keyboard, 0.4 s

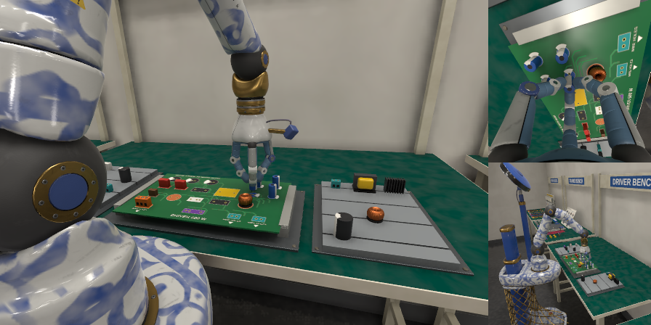R 12 227 538, 0 100 0, -87 0 -49, 12, tips 0 -14 145, 12 7 145, -12 7 145. Base. Camera 299, -1 33 94, 100 4 0

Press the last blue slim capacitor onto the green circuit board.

> f7 x12
